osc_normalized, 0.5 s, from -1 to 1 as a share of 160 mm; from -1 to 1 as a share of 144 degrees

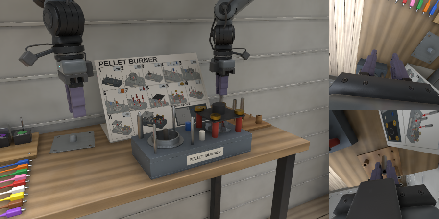R 413 -254 132, 0 0 -100, 100 -10 0, 15. L 258 279 187, 0 0 -100, 99 12 0, 36. Base. Camera -367 312 373, 88 -37 -31, -40 -92 -3

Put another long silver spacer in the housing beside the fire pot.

[-0.347, 0.558, 0.300, 0.000, 0.000, 0.000, 0.83, 0.000, 0.000, 0.000, 0.000, 0.000, 0.000, 0.23, 0.000, 0.000, 0.000]
